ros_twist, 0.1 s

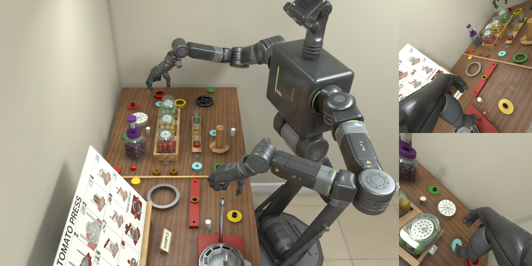R 402 -540 132, 0 1 -100, 98 -21 0, 54, tips 15 12 124, 24 81 125, 6 81 125, -10 40 66, -21 39 60. L 397 229 207, 0 -1 -100, -70 72 -1, 60, tips 15 -9 124, 24 -85 125, 6 -85 125, -10 -40 66, -21 -39 59. Base. Camera 811 1060 1191, -28 -73 -63, -94 35 0

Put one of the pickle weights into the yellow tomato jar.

right_twist: {linear: {x: -0.007, y: -0.107, z: -0.176}, angular: {x: -0.05, y: -0.04, z: 0.11}}
right_gripper: {position: 0.054}
right_thumb: {thumb_x: 0.000, thumb_y: 0.000, thumb_z: 0.000}
right_index: {index_x: 0.000, index_y: 0.000, index_z: 0.000}
right_middle: {middle_x: 0.000, middle_y: 0.000, middle_z: 0.000}
right_ring: {ring_x: 0.000, ring_y: 0.000, ring_z: 0.000}
right_little: {little_x: 0.000, little_y: 0.000, little_z: 0.000}
left_twist: {linear: {x: 0.000, y: 0.000, z: 0.000}, angular: {x: 0.00, y: 0.00, z: 0.00}}
left_gripper: {position: 0.060}
left_thumb: {thumb_x: 0.000, thumb_y: 0.000, thumb_z: 0.000}
left_index: {index_x: 0.000, index_y: 0.000, index_z: 0.000}
left_middle: {middle_x: 0.000, middle_y: 0.000, middle_z: 0.000}
left_ring: {ring_x: 0.000, ring_y: 0.000, ring_z: 0.000}
left_little: {little_x: 0.000, little_y: 0.000, little_z: 0.000}
cmd_vel: {linear: {x: 0.000, y: 0.000}, angular: {z: 0.00}}
